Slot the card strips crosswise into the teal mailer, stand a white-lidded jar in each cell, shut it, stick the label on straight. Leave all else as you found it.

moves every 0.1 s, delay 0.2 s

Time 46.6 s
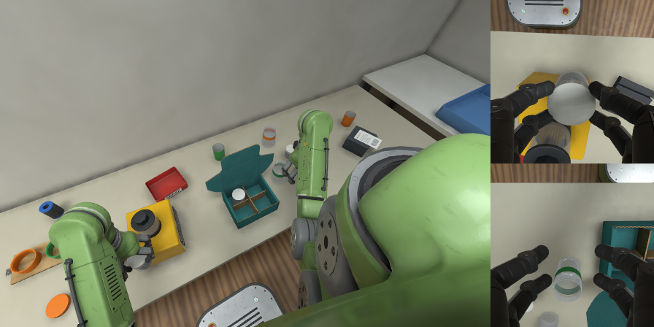C553 R550665362500600500412500452049t519467647i518533647m482533647r482468647e544628291 L422662287500600500412500453036t519525646i518473646m482472646r482527646e454627223

B499433500
B499434501
B499436501
B499438501
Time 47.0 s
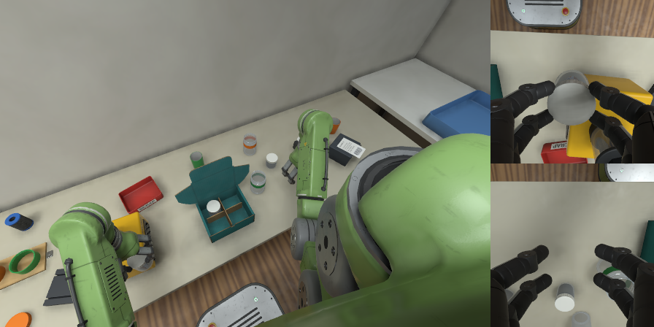C553 R550665362500600500412500452049t519467647i518533647m482533647r482468647e543628291 L422662287500600500412500453036t519525646i518474646m482472646r482528647e454627223

B499440500
B499442500
B500444500
B500448501
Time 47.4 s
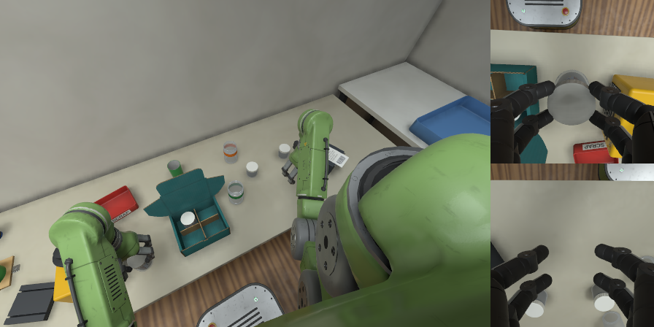C553 R550665362500600500412500452049t519467647i518533647m482533647r482468647e543627291 L422662287500600500412500453036t519525646i518474646m482472646r482528647e453627223

B499451501
Lt499489497i501516495m501518495r501483495 B499455501
B499459500
B500463500
